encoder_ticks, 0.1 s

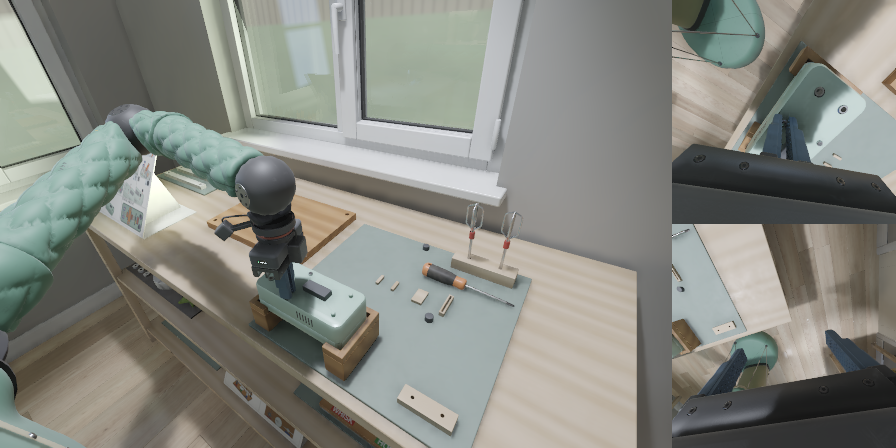R joints -3 118 22 115 -58 93 -148, 564 -478 317, 0 0 -100, 0 -100 0, 110. L joints 108 39 -91 133 107 -87 -150, 506 46 137, -1 -1 -100, 89 45 -1, 8. Torso joints 453. Base. Camera 263 -335 553, 60 59 -54, 67 -74 -7
2015,3387,2294,3361,1393,3103,367,110,3271,2488,1010,3557,3262,1056,343,8,453,0,0,2048

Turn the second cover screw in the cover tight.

2015,3387,2294,3361,1393,3103,367,110,3274,2488,1009,3556,3263,1056,371,18,453,0,0,2048
